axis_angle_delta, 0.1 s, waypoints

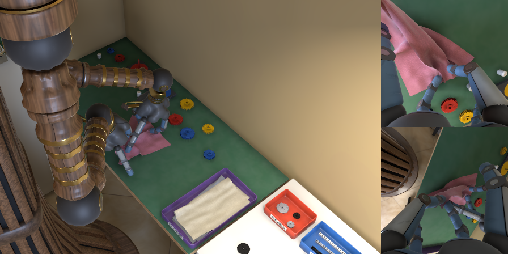R 297 143 871, 25 33 -91, 97 -6 24, 0, tips 0 -9 177, 115 0 177, -1 10 178, -123 0 175. L 438 228 803, -15 18 -97, -61 76 23, 25, tips 0 22 179, 146 0 158, 1 -23 179, -146 0 158. Base. Camera 21 -1018 2297, 29 59 -75, 91 -41 3

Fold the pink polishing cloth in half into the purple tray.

right position: 0.0 0.0 0.0; thumb: 0.0 0.9 -0.5; index: 0.0 0.0 0.0; middle: 0.1 -1.5 -0.9; ring: -0.5 0.0 -0.4
left position: -0.4 0.7 -0.1; rotation: -0.62 -0.48 0.63 0.7; gripper: 2.5; thumb: 0.0 0.0 0.1; index: 0.0 0.0 0.0; middle: -0.1 0.1 0.0; ring: 0.1 0.0 0.1
base: 0.0 0.0 0.0
